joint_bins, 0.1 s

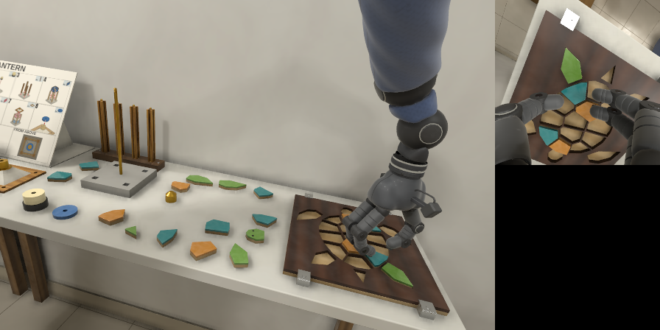R joints -1 115 -47 75 -48 35 -20, 360 -1074 43, 0 0 -100, -14 99 0, 42, tips 0 -33 159, 15 32 160, -15 32 160. Torso joints 640. Base. Camera -91 -711 409, 91 -13 -39, -9 -99 11

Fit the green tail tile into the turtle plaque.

134 132 126 141 129 123 131 52 128 128 128 128 130 128 128 129 128 128 128 128 128
